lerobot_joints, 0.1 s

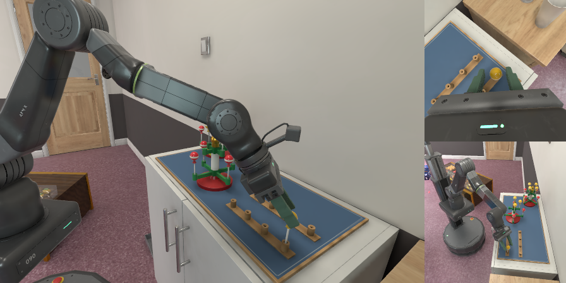R joints -1 47 64 -7 33 11, 797 -70 108, 59 -6 -81, -9 -100 0, 44. Torso joints 351. Base. Camera 679 -455 378, -10 94 -32, 99 11 2
{"j1.pos": -0.7, "j2.pos": 47.5, "j3.pos": 63.6, "j4.pos": -6.9, "j5.pos": 33.1, "j6.pos": 10.5, "grip.pos": 40, "t1.pos": 350.8, "forward.pos": 0.0, "left.pos": 0.0, "turn_left.pos": 0.0}

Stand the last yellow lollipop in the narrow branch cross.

{"j1.pos": -0.7, "j2.pos": 48.5, "j3.pos": 63.6, "j4.pos": -7.0, "j5.pos": 32.0, "j6.pos": 10.7, "grip.pos": 40, "t1.pos": 350.9, "forward.pos": -0.2, "left.pos": -0.1, "turn_left.pos": 0.0}
